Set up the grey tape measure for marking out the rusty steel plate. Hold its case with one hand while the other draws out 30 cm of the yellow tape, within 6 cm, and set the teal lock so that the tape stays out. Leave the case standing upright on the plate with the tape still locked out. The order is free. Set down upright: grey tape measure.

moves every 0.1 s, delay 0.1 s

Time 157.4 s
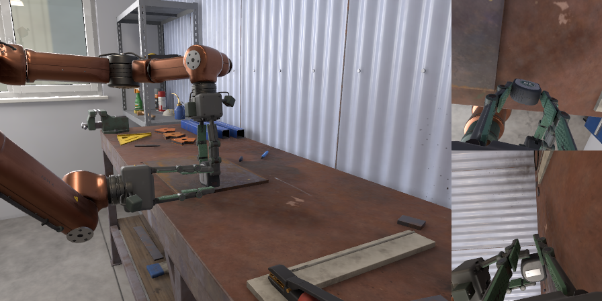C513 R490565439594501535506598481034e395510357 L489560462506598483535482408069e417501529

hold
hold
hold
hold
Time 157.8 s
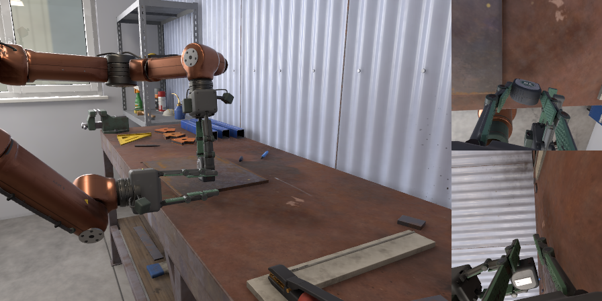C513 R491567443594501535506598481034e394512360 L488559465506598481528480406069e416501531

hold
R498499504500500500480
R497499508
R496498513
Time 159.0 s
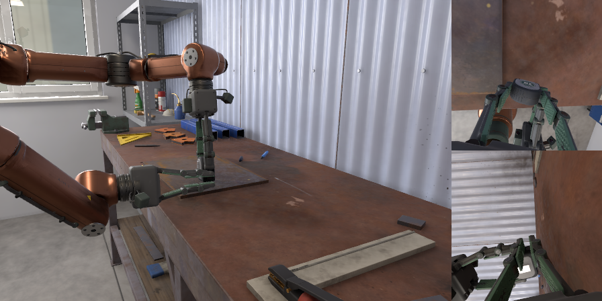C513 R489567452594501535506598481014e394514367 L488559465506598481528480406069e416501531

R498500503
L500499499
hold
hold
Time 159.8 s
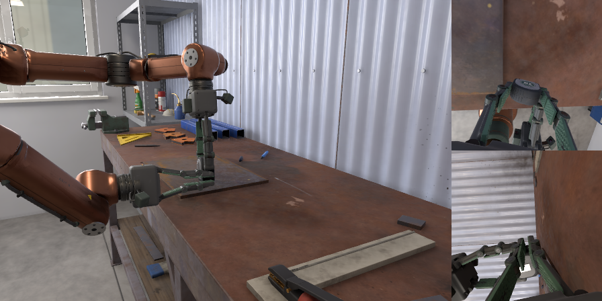C513 R488567452594501535506598481007e393514367 L488559465505598481528481406069e416501531

R498500501500500500497
hold
hold
hold
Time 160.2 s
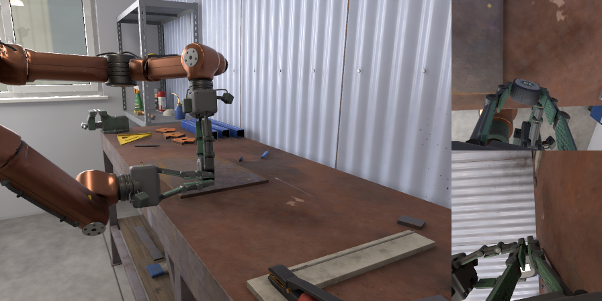C513 R488567452594501534506598480006e393514367 L488559465505598481528481406069e416501531

R500499496 L498500504
R501498491 L497501510
R504496483 L494503520
R507494475 L492504528
R509493469e503487477 L489507537
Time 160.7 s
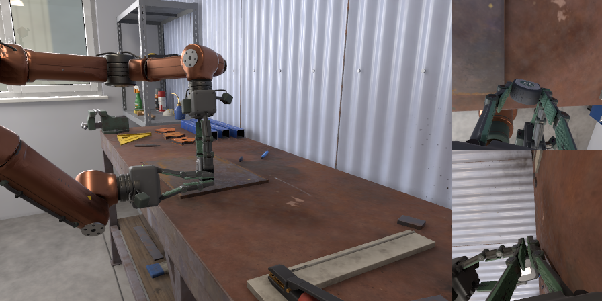C513 R489567450594501535506598481006e394513364 L487560468505598481528480406069e413501534

R511492462e504486475 L487509543
R512494458e503486473 L486512548
R512496456e501488470 L485515550
R513499455e500492471 L485518550
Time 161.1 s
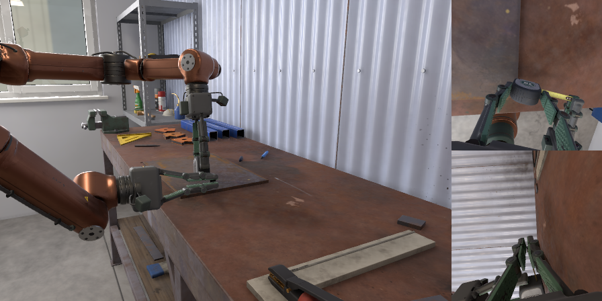C513 R492565439594501535506598481007e395509356 L483563481506598480527480406069e406499543

R512501456 L486519547
R511502460e497501472 L487518543
R510501465e496506473 L488515537
R508499471500500500500e496505476 L490511530
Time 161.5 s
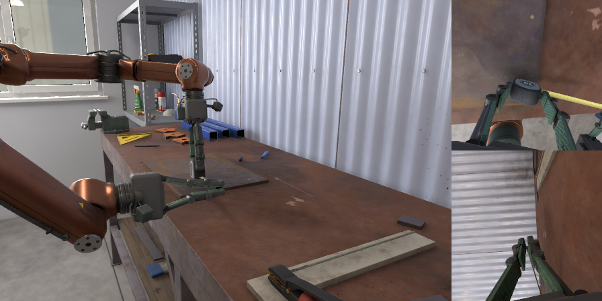C513 R496565426594502535506598481006e394508348 L479569495506598480527480406069e398498549

R506498477 L492507524
R504499485 L495506515
R502501491 L498506508
L499508502
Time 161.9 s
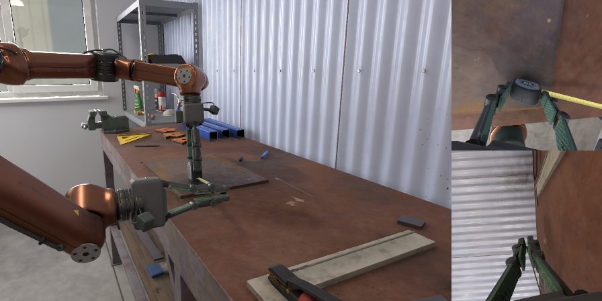C513 R498565419594502535505598481006e393509343 L477571502506598481527480406069e395497552

L500509499
L500511498
R500500500 L500514498
L501516497
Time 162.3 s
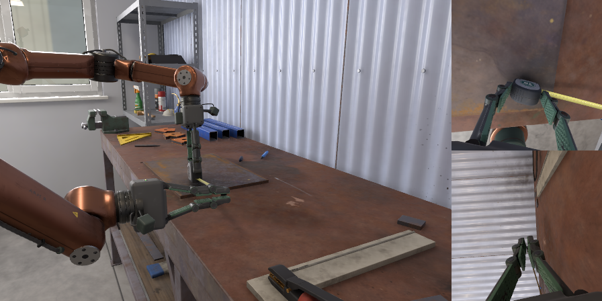C513 R498565419594502535506598481007e393509343 L477573502506598482528481406069e395498551

L501515497499500500500
hold
L500511498
hold
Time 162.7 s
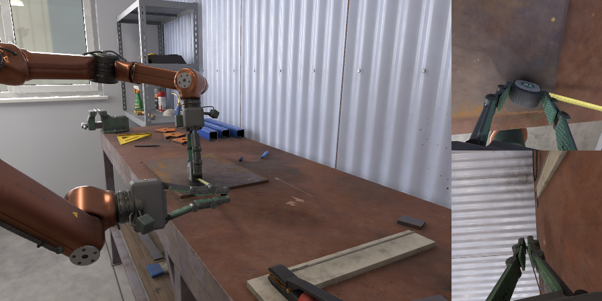C513 R498565419594502535506598481006e393509343 L477575502506598481527480406070e395499551

hold
hold
hold
R500500500500500500523
hold
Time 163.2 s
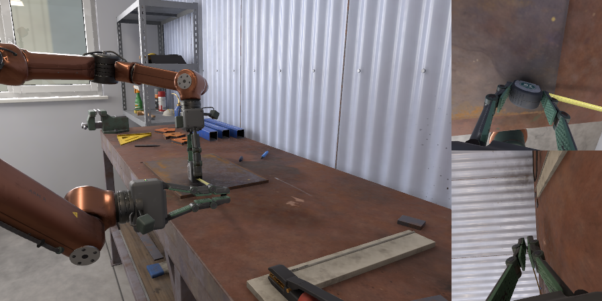C513 R498565419594502535506598480006e393509343 L477575502506598481527480406069e395499551

hold
hold
hold
hold
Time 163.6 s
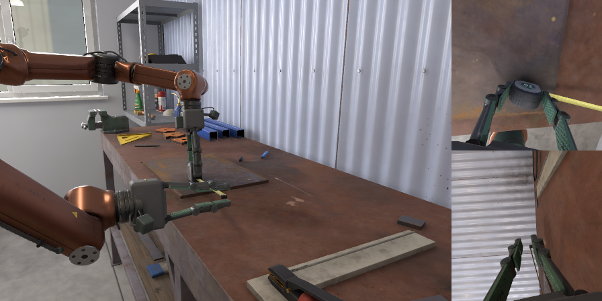C513 R498565419594502535506598480029e393509343 L477575502506598481528481406070e396499551

R500499497 L499506499
R498497490
R494492482 L499505499501500501500
R489484476 L499504498503500501500
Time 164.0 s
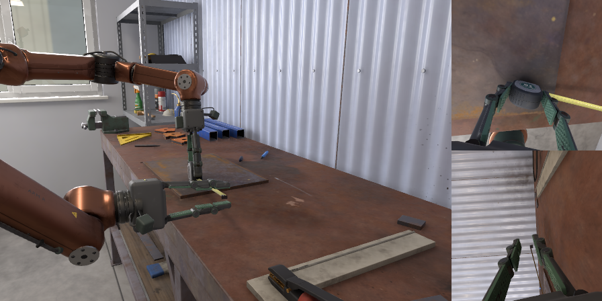C513 R498565418594502535506598480030e393508341 L477575502506598481528480406070e396499551

R483476477e497472471 L499503498507500503500
R478468482e496466471 L500503497511500504500
R475463488e496462475 L500503497513500504500
R474461490e494463475 L500503497512500504500
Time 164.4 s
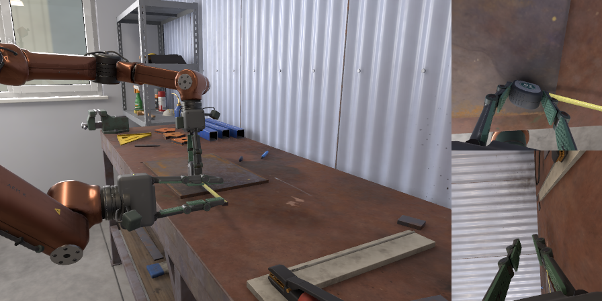C513 R492558411594502535505598480030e392499332 L477575501503599489528488405070e400499548

R475463492e494467479 L500502498509500503500
R477468493e493473480
R483476496e495480487 L499501499
R490485498e497488493 L499500499501500500500
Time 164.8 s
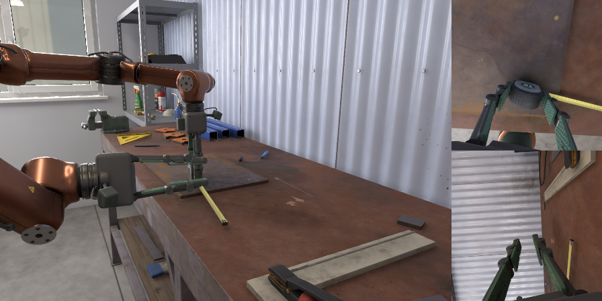C513 R485547408594502535505598480030e390489325 L478576501500600499529498404070e403500545

hold
hold
hold
hold
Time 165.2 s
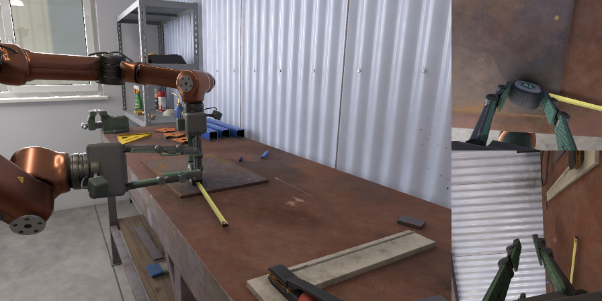C513 R483544408594502535505598480030e390488325 L477576501501600499529499404070e403500545

L499501500500500500531
hold
L500500500
L500499500
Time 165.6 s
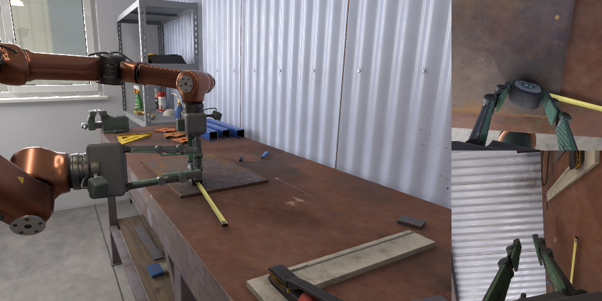C513 R483544408594502535505598480030e390488325 L477576501501600499529499404081e403500545

hold
hold
hold
hold
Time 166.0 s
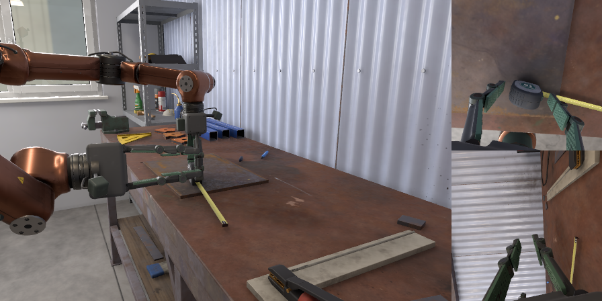C513 R483544408594502535505598480030e390488325 L477576501501600499529499404101e403500545

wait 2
L500493499
L500483499
L500467499
L499453500
L495442499
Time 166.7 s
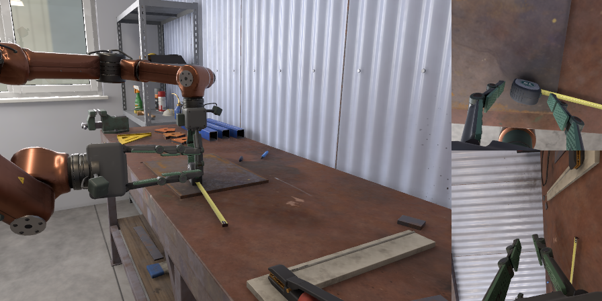C513 R483544408594502535505598480030e390488325 L478569500501600499529499404101e402497546

L487438498
L481441496
L477449496
L480462497
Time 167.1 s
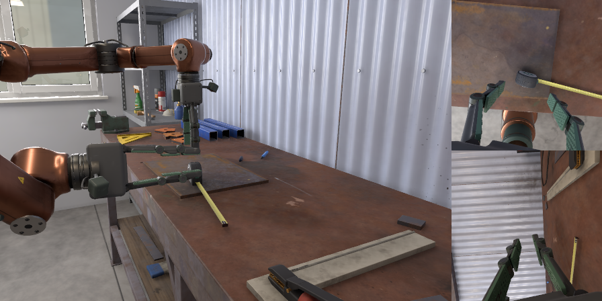C513 R483544408594502535506598480030e390488325 L473551500501600499529499404101e399489548

hold
hold
L498497499
hold
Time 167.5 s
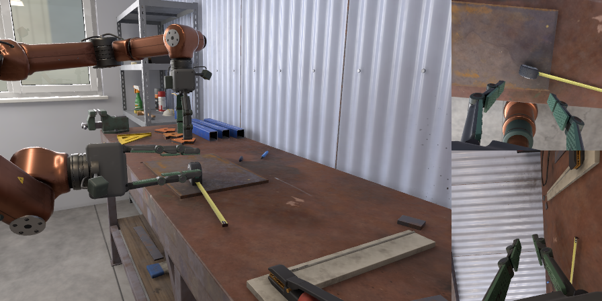C513 R483544408594502535505598480030e390488325 L470545499501600499529499404101e398486549

hold
hold
hold
L500500500
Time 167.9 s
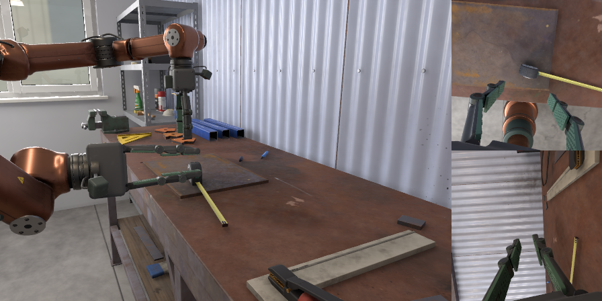C513 R483544408594502535505598480030e390488325 L470545499501600499529499404101e398486549

hold
hold
hold
hold
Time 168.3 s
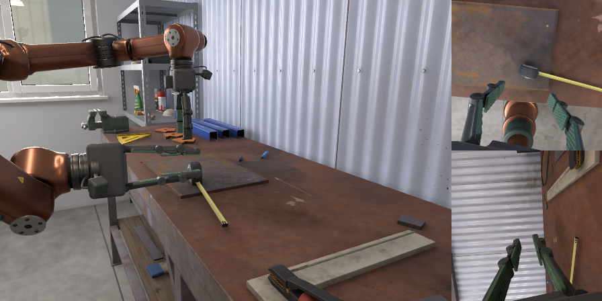C513 R483544408594502535505598480030e390488325 L470545499501600499529499404101e398486549

done
